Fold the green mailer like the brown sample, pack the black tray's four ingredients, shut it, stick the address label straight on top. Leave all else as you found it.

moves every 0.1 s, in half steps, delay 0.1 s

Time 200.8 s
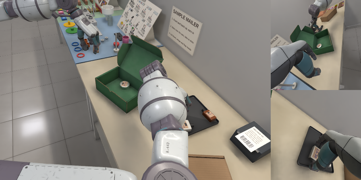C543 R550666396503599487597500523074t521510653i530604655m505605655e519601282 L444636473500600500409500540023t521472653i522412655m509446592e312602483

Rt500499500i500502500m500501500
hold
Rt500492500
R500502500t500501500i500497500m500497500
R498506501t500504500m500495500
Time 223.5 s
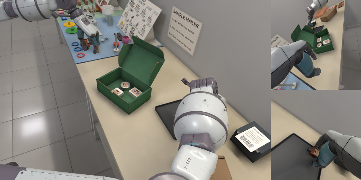C543 R589666391502600500589499545051t522525653i529593655m506601654e518598274 L444635473500600500409500540023t521472653i522412655m509446592e312602483

Rt500503500i501494500
Rt500503500i501494500
Rt500503500i500494500
R499504498t500503500i500494500
R499494498t500503500i500493500
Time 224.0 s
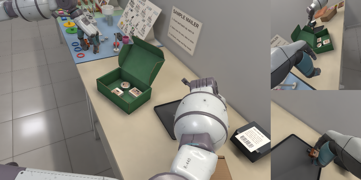C543 R589666391502600500589499545043t522530653i530587655m506601654e518598274 L444635473500600500409500540023t521472653i522412655m509446592e312602483

R500474500t500499500i500493500
R500458500t500503499i500497499m500499500
R500456500t501508498i500496498m500497500
R499468498t501514497i500494497m500496499e500482500
R500484500t501511498
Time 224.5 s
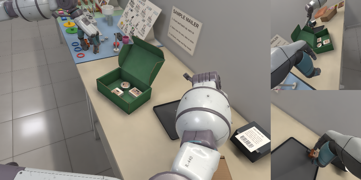C543 R589659391501600499589500545041t521530653i530583655m506600654e518596274 L444635473500600500409500540023t521472653i522412655m509446592e312602483

Rt501510498i499492498
Rt502509498i499491498m500499500
hold
R497494500500498500500
R482462500500488500500
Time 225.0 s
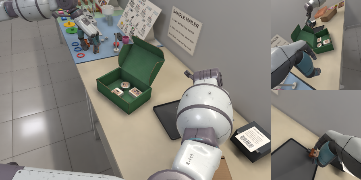C543 R589657391501600499589500545037t521533652i530584654m506596654e518595274 L444636473500600500409500540023t521472653i522412655m509446592e312602483

R463432500500478500500
R455440500500470500500
R453468501500466500500e495490470
R456490501498464501500e495494473
R456498501498464501500
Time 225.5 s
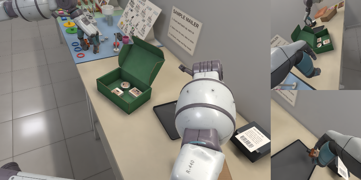C543 R579645391502600499576499565037t521533652i530584654m506596654e517591266 L444635473500600500409500540023t521472653i522412655m509446592e312602483

R454498503501464502500
R455500500501464502500
R455498500500464503500
R455498500498464501500
R454498503500464500500e498502489
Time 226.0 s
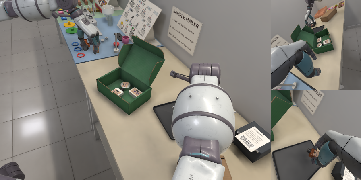C543 R566645392502600499549500587037t521533652i530584654m506596654e516593261 L444635473500600500409500540023t521472653i522412655m509446592e312602483

R454498503500464503500e498498491
R456498501500464503500t503509498i500490498
R454496503501464502500
R453500501498464501500
R454500503498464501500
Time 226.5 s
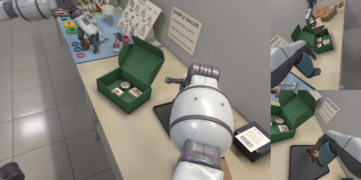C543 R555644392502600500521499598037t521533652i530584655m506596654e516594259 L444636473500600500409500540023t521472653i522412655m509446592e312602483

R454498506500464503500
R454498506500464503500
R456500507498464501500e503502513
R456502507498464501500e505500517
R455500510498464501500
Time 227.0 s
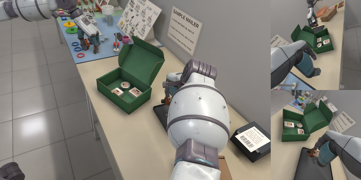C543 R543644393502600500487500599037t521533652i530584655m506596654e516596261 L444635473500600500409500540023t521472653i522412655m509446592e312602483

R455500510498464501500
R455500510500464500500
R455500510500464500500
R455500510498464501500
R455500510498464501500e505500533
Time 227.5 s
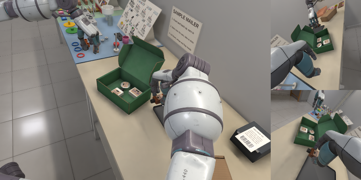C543 R529644396502600501451500587037t521533652i530584655m506596654e518598268 L444635473500600500409500540023t521472653i522412655m509446592e312602483

R452500512498466501500e504498529
R451500517498468501500e504502531
R442502527498476501500e505504539
R434502540498484501500e504500544
R423504552e504498547
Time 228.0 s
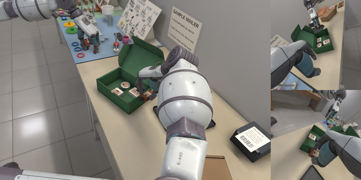C543 R517643400501600501430500571037t521533652i530584655m506596654e519598275 L444635473500600500409500540023t521472653i522412655m509446592e312602483

R421504559500498500500e502498548
R433518551t503509498e502506541
R452538537e501514531
R476562518e499526511
R494572505501500502500e498532501
